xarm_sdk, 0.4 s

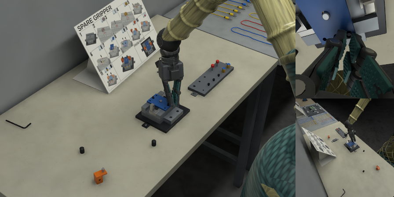R 691 -320 85, -25 15 -96, -53 -85 0, 8. Base. Camera -110 747 1164, 51 -59 -63, -75 -66 0
arm.set_servo_cartesian([691.2, -319.9, 84.6, -179.9, 16.8, -31.8])
arm.set_gripper_position(62)
base.move(0.0, 0.0, 0.0)

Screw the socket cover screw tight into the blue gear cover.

arm.set_servo_cartesian([692.7, -317.4, 84.2, -179.9, 16.9, -43.3])
arm.set_gripper_position(0)
